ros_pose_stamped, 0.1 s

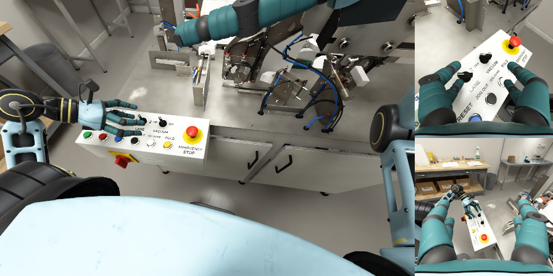R 300 53 436, 27 91 -33, 96 -25 9, 112, tips 19 -66 131, 19 66 131, -19 66 131, -19 -66 131. L 329 308 108, 48 -63 -61, -67 -71 20, 77, tips 19 47 131, 19 -46 131, -19 -46 131, -19 46 131. Base. Head 15 60. Camera 116 18 470, 49 13 -86, 25 -97 0
right_pose: {position: {x: 0.2996, y: 0.0529, z: 0.4364}, orientation: {x: -0.629, y: -0.517, z: -0.480, w: 0.326}}
right_gripper: {position: 0.1117}
right_thumb: {thumb_x: 0.0186, thumb_y: -0.0658, thumb_z: 0.1312}
right_index: {index_x: 0.0186, index_y: 0.0657, index_z: 0.1312}
right_middle: {middle_x: -0.0186, middle_y: 0.0657, middle_z: 0.1312}
right_ring: {ring_x: -0.0186, ring_y: -0.0657, ring_z: 0.1312}
left_pose: {position: {x: 0.3289, y: 0.3084, z: 0.1081}, orientation: {x: 0.850, y: -0.292, z: 0.365, w: 0.244}}
left_gripper: {position: 0.0774}
left_thumb: {thumb_x: 0.0186, thumb_y: 0.0471, thumb_z: 0.1309}
left_index: {index_x: 0.0186, index_y: -0.0465, index_z: 0.1313}
left_middle: {middle_x: -0.0186, middle_y: -0.0465, middle_z: 0.1313}
left_ring: {ring_x: -0.0186, ring_y: 0.0465, ring_z: 0.1313}
base: {forward: 0.0000, left: 0.0000, turn_left: 0.000}
head: {pan: 0.254, tilt: 1.043}

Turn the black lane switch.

right_pose: {position: {x: 0.3000, y: 0.0529, z: 0.4362}, orientation: {x: -0.629, y: -0.517, z: -0.481, w: 0.326}}
left_pose: {position: {x: 0.3383, y: 0.3052, z: 0.0943}, orientation: {x: 0.851, y: -0.292, z: 0.363, w: 0.244}}
left_gripper: {position: 0.0775}
left_thumb: {thumb_x: 0.0185, thumb_y: 0.0474, thumb_z: 0.1313}
left_index: {index_x: 0.0186, index_y: -0.0471, index_z: 0.1315}
left_middle: {middle_x: -0.0186, middle_y: -0.0471, middle_z: 0.1315}
left_ring: {ring_x: -0.0186, ring_y: 0.0472, ring_z: 0.1315}
